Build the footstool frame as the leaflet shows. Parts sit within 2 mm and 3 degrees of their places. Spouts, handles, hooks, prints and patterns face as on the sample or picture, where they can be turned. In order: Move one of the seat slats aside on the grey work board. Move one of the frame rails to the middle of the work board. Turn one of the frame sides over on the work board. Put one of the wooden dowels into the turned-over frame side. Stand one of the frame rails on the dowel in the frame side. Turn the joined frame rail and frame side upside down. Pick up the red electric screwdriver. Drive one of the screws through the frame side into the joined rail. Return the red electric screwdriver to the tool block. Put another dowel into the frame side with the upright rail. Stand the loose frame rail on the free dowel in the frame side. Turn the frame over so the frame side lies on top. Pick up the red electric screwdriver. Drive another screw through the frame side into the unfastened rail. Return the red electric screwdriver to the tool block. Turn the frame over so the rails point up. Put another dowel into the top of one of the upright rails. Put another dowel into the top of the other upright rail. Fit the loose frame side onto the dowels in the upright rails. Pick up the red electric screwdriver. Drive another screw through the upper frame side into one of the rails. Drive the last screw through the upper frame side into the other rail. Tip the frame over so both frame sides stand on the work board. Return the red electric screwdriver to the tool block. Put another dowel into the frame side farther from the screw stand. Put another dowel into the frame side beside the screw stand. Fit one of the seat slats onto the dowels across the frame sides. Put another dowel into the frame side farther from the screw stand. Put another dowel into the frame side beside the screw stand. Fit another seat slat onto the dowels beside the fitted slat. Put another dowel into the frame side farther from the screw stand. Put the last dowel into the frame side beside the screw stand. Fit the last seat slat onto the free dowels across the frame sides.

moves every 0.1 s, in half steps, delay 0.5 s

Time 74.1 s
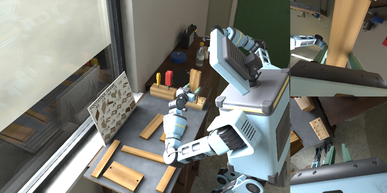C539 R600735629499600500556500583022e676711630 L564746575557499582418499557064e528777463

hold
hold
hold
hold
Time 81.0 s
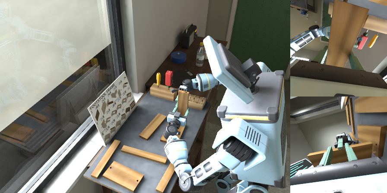C539 R539772568456500410499600500040e639758618 L548774558542493591409500542064e546790437

hold
hold
hold
L498538499
L501520498486500507510
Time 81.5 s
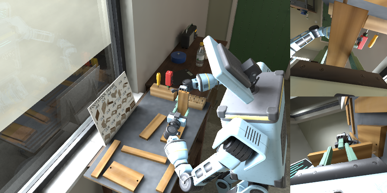C539 R539772568456500410499600500040e639758618 L548774558542493590409500542064e546791436

L499516497
hold
hold
L502502501
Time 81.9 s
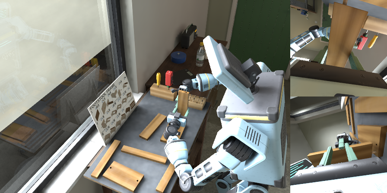C539 R539772568456500410499600500040e639758618 L548775558542493591409500542064e546791437

L505500509
R500504500 L508498517
L509500519
L509502515
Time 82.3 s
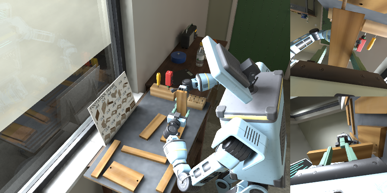C539 R538772568456500410499600500040e639758618 L548776558542498591409500542074e544790435

L505502509
hold
hold
L500502500500500500460
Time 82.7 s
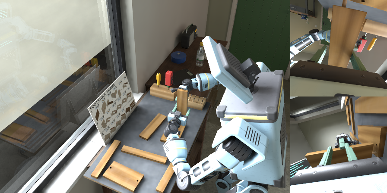C539 R538772568456500410499600500040e639758618 L549775560542499591409500542074e543789437

L500502500500500500460
L502502501500500500460
L502502501500500500460
L500502500500500500460
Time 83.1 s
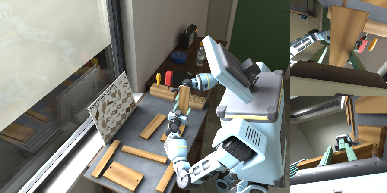C539 R538772569456500410499600500040e639758618 L550775562542500591409500542074e544789439

L501502498500500500472
hold
L500504500
hold
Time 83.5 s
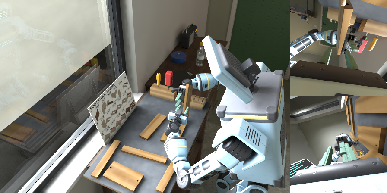C539 R538772568456500410499600500040e639758618 L550775562542500591409500542035e543789439

hold
hold
L500502500498502499534
L499506502494502499500
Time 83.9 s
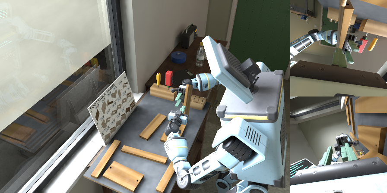C539 R538772568456500410499600500040e639758618 L550775562542500591409500542000e544789438

L497512503487504499500
L497518503484508497500
L498522504479510498500
L498526506473512497500
L496528505471512496500
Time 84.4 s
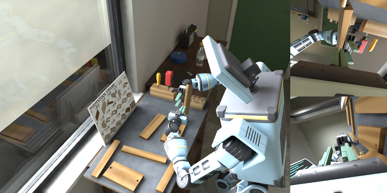C539 R538772568456500410500600500040e639758618 L550776562543501590410500543010e543789439

L498526506471512496500e466466522
L498524504475510498500
L497518503481508498500
L499514502487506499500
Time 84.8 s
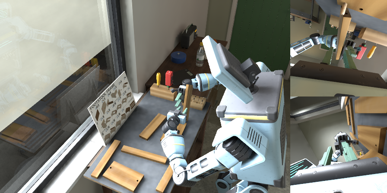C539 R538772568456500410500600500040e639758618 L550780563548512587412508548034e539785440

L502508501492504499500
hold
hold
hold
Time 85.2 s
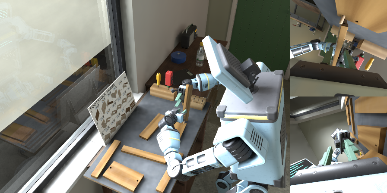C539 R538772568456500410499600500040e639758618 L549785564556526579417520552034e532778445

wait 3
L505502504
L513502510500502500500
L518506519
L519510526
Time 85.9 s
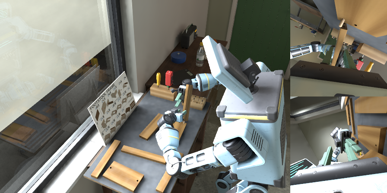C539 R538772568456500410500600500040e639758618 L549786564558530576418523553034e531777447

L521512527
L521512527
L520510524
L517508521
L513508516
